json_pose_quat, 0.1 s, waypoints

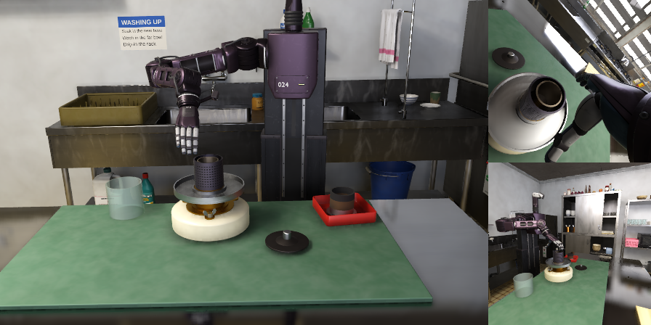R 505 -255 240, -1 0 -100, 98 20 0, 81, tips 12 -30 91, 18 110 90, 3 110 92, -11 110 89, -25 104 72. Base. Camera 1669 64 601, -94 -14 -32, -15 99 -2
{"arm": {"position": [0.505, -0.255, 0.240], "rotation": [0.003, -0.632, -0.775, 0.000], "gripper": 0.081, "thumb": [0.012, -0.030, 0.091], "index": [0.018, 0.110, 0.090], "middle": [0.003, 0.110, 0.092], "ring": [-0.011, 0.110, 0.089], "little": [-0.025, 0.104, 0.072]}, "base": [0.000, 0.000, 0.000]}

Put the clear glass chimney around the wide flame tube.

{"arm": {"position": [0.490, -0.321, 0.220], "rotation": [0.002, -0.661, -0.751, 0.003], "thumb": [0.013, -0.031, 0.090], "middle": [0.003, 0.111, 0.091], "ring": [-0.011, 0.111, 0.088], "little": [-0.026, 0.105, 0.069]}, "base": [0.000, 0.000, -0.001]}
